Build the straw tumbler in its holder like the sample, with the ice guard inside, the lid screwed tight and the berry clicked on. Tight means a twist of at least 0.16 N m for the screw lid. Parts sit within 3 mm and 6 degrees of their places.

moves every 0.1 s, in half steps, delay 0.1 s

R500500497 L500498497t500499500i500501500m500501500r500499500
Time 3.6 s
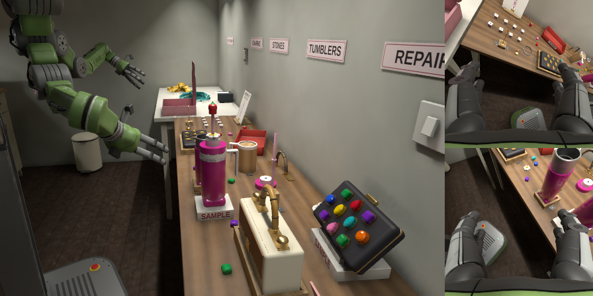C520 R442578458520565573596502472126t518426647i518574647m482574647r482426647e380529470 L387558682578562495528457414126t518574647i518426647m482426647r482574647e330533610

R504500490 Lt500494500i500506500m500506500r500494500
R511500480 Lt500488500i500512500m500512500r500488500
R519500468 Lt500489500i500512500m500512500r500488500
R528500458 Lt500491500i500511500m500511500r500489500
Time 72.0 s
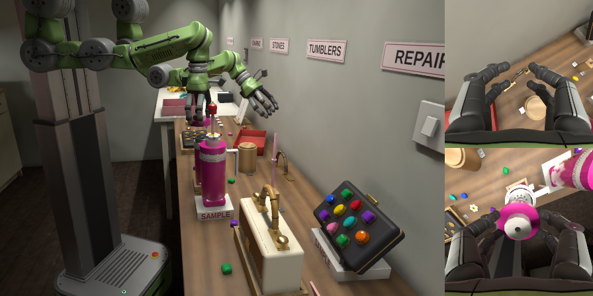C520 R482564497500600500479500402061t519462646i518539647m482538646r482463647e405513498 L548566540564570469457500410030t518523647i518477647m482477647r482523647e435539582

R497514500e504524498 Le503496500
R497512500e503518500 Le503496500
R499506499e503512500 Le503494500
R499504499e503510500
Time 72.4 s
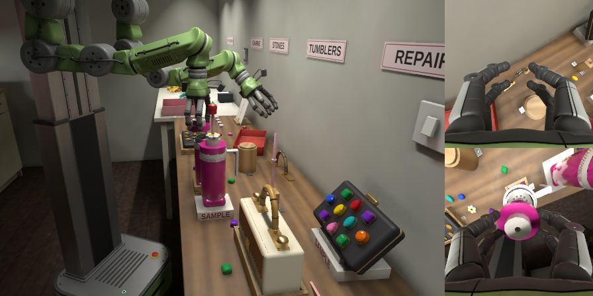C520 R482567498500600500478500402061t519462646i518539647m482538646r482463647e405517498 L548566540564570469457500410030t518523647i518477647m482477647r482523647e435538582

Re503508500 Le503498500
hold
hold
hold
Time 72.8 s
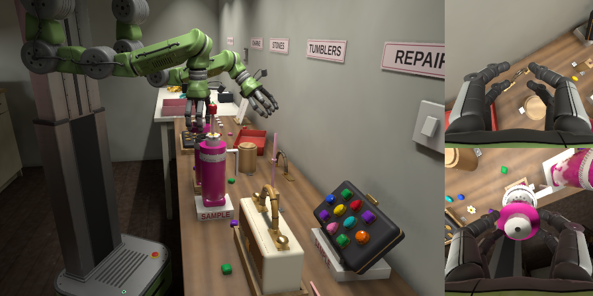C520 R482568497500600500478500402061t519462646i518539647m482538646r482463647e406518498 L548566540564570469457500410030t518523647i518477647m482477647r482523647e435538582

R510506495
R520512491
R520514491
R512514493
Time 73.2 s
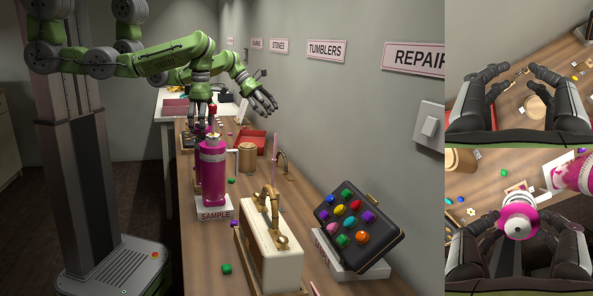C520 R485570496500600500478500402061t519462646i518539647m482538646r482463647e408518498 L548566540564570469457500410030t518523647i518477647m482477647r482523647e435538582

R505510494
R501506496
Ri501484497m501485497r501515497
R500500500i501484497m501485497r501515497
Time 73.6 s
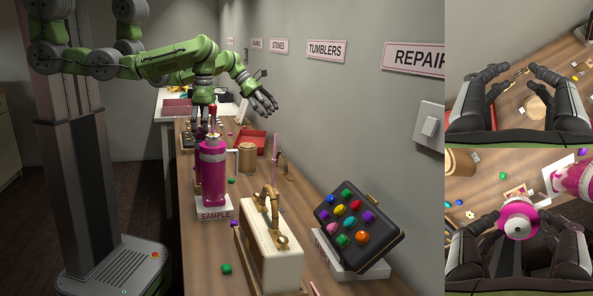C520 R486572495500600500478500402061t519462646i518539647m482538646r482463646e410519498 L548566540564570469457500410030t518523647i518477647m482477647r482523647e435538582

Ri501484497m501485497r501515497
Rt499511498i501484498m501485498r501515498
Ri501484498m501485498r501515498
Ri501484498m501485498r501515498
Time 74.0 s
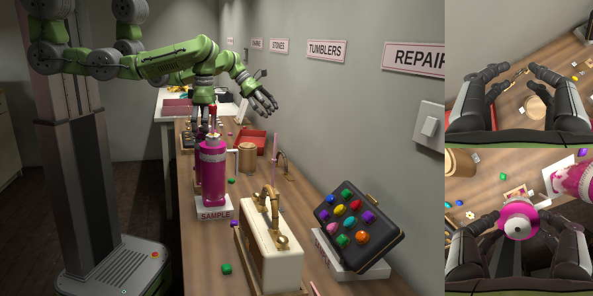C520 R487572495500600500478500402061t518462646i518539647m482538646r482463646e410519498 L548566540564570469457500410030t518523647i518477647m482477647r482523647e435538582

Ri501484498m501485498r501515498
R496504499i501484498m501485498r501515498
R496510499i501484497m501484497r501515497
R496514499i501484497m501484497r501515497
R496518499i501483498m501484498r501514498
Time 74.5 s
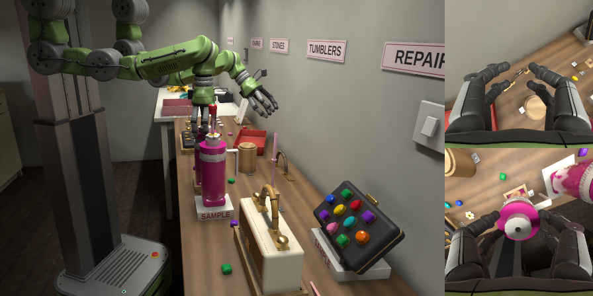C520 R487573495500600500478500402061t518462646i518539647m482538647r482463646e410520498 L548566540564570469457500410030t518523647i518477647m482477647r482523647e435538582

R496518499i501483497m501484497r501514498
Ri501483498m501484498r501514499
Ri501483498m501484498r501514499
Ri501483497m501484497r501514499
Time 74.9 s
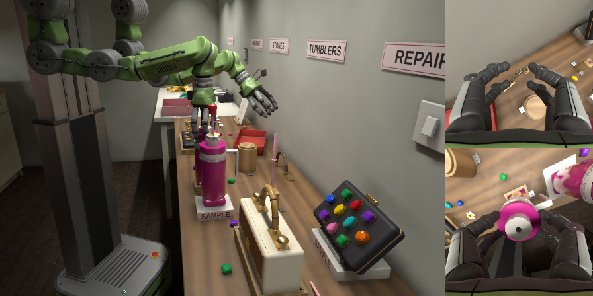C520 R487573495501600501478502402061t518462646i518539647m482539647r482463645e410520497 L547566540564570469457500410030t518523647i518477647m482477647r482523647e435538582

R494514500t500510499i501483497m501483497r501514499
R494500500
R494482500
R490468502i501484498m501484498r501514499
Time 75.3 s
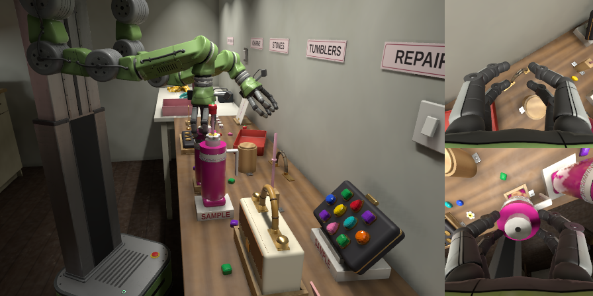C520 R486573495500600501478501402061t518461646i518539646m482538646r482462646e410520497 L548566540564570469457500410030t518523647i518477647m482477647r482523647e435538582

R486462503i501484498m501485498r501515498
R476474505
R470490505
R475498504
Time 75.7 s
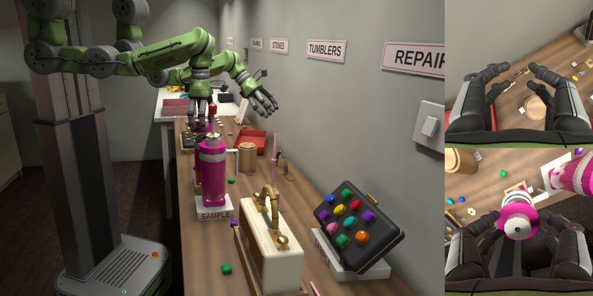C520 R483567496500600500478500402061t518461646i518538646m482538647r482462646e406518498 L548566540564570469457500410030t518523647i518477647m482477647r482523647e435538582

R484498502
R493498502
R496500502
hold
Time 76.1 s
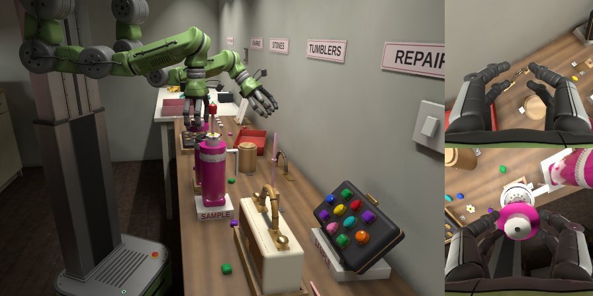C520 R481567496500600500478500402061t518461646i518538646m482538647r482462646e405518498 L548566540564570469457500410030t518523647i518477647m482477647r482523647e435538582

hold
hold
R510508495
R522516494
R525520494
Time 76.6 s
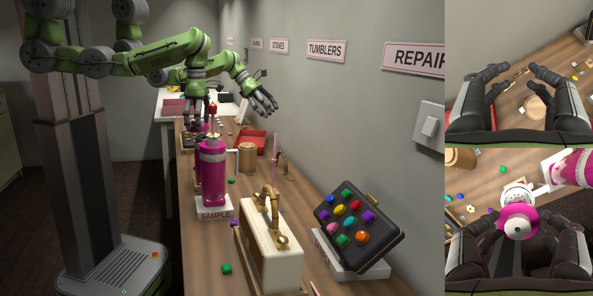C520 R481568496500600500478500402061t518461646i518538646m482538647r482462646e405518498 L547566540564570469457500410030t518523647i518477647m482477647r482523647e435538582

R518518495
R508512497
R503506500
R500502500
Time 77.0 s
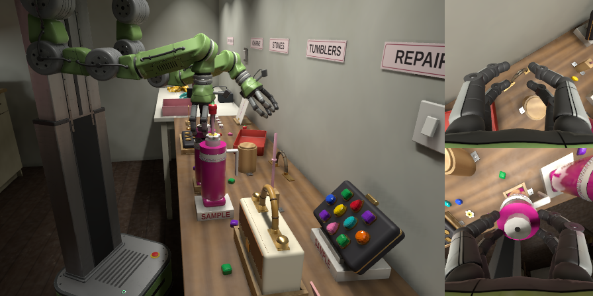C520 R486572495499600500478500402061t518461646i518538646m482538647r482462646e409519498 L548566540564570469457500410030t518523647i518477647m482477647r482523647e435538582

hold
hold
hold
R499504499
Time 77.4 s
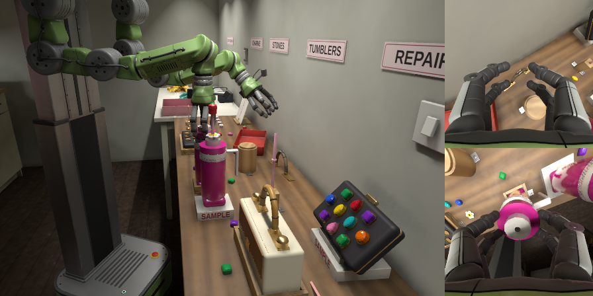C520 R486572495500600500478500402061t518461646i518538646m482538647r482462646e410520497 L548566540564570469457500410030t518523647i518477647m482477647r482523647e435538582

R499510499
R497514500
R497518500
R497518500i501484497m501484497r501514498
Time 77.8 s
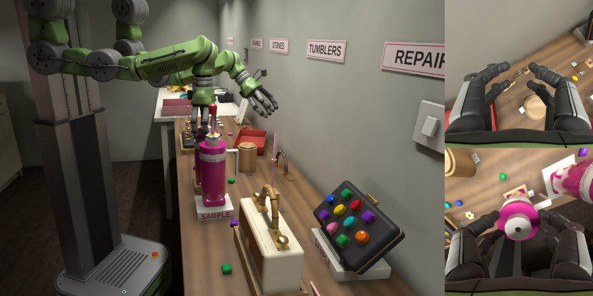C520 R487573495501600501478501402061t518462646i518539647m482538647r482463646e410520497 L547566540564570469457500410030t518523647i518477647m482477647r482523647e435538582

Ri501483497m501484497r501514499
hold
hold
R494500500
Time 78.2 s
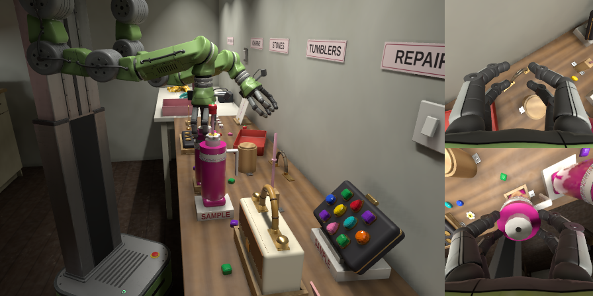C520 R487573495501600502478502402061t518462646i518539647m482539647r482463646e410520497 L547566540564570469457500410030t518523647i518477647m482477647r482523647e435538582

R494484500
R493470502i501484497m501484497r501514498
R486462503i501484498m501485498r501515498
R473472505i501484498m501485498r501515498
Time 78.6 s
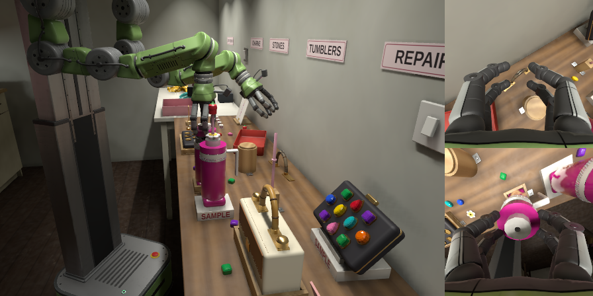C520 R486569495500600501478501402061t518461646i518538646m482538646r482462646e410519497 L548566540564570469457500410030t518523647i518477647m482477647r482523647e435538582

R470488505i501484498m501485498r501515498
R475498504i501484498m501485498r501515498
R484500502i501484498m501485498r501514498
R493500502i501484497m501485497r501514498
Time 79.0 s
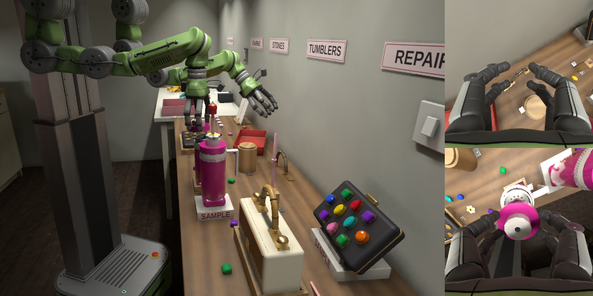C520 R481567496500600500478500402061t518461646i518539647m482538647r482462646e405518498 L547566540564570469457500410030t518523647i518477647m482477647r482523647e435538582

R496500502i501484497m501485497r501514498
Ri501484497m501485497r501515498
Ri501484498m501485498r501515498
Ri501484498m501485498r501515498
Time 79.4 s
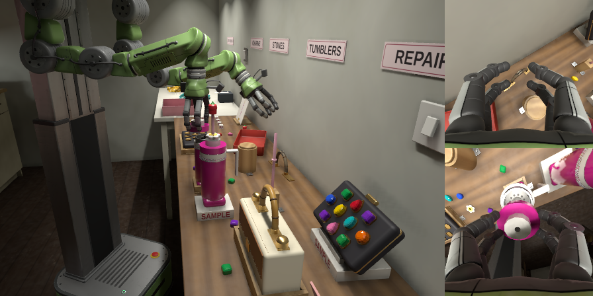C520 R481567496500600500478500402061t518461646i518538646m482538646r482462646e405518498 L548566540564570469457500410030t518523647i518477647m482477647r482523647e435538582

Ri501485498m501485498r501515498
R499500499i501484498m501485498r501515498
R511508497i501484498m501485498r501515498
R522516494i501484498m501485498r501515498
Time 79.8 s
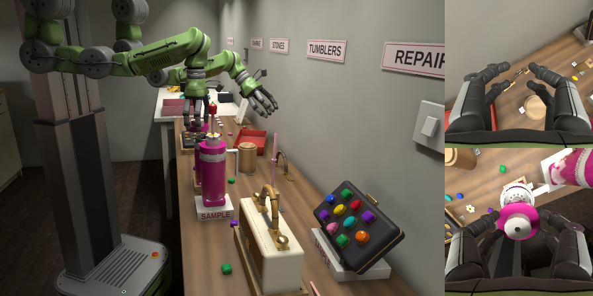C520 R481567496500600500478500402061t518461646i518539647m482538647r482462647e405518498 L547566540564570469457500410030t518523647i518477647m482477647r482523647e435538582

R522518494i501484497m501485497r501514498
R518516495i501484497m501485497r501514498
R508512497i501484497m501485497r501515498
R504506498i501484498m501485498r501515498
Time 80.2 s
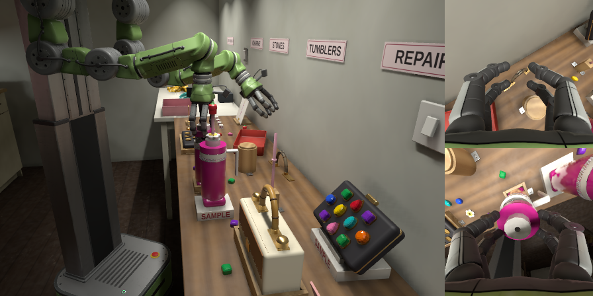C520 R486571495500600500478500402061t518461646i518538646m482538647r482462647e409519498 L548566540564570469457500410030t518523647i518477647m482477647r482523647e435538582

R500502500i501485498m501485498r501515498
Ri501485498m501485498r501515498
Ri501484498m501485498r501515498
Ri501484498m501485498r501515498
Ri501484498m501485498r501515498
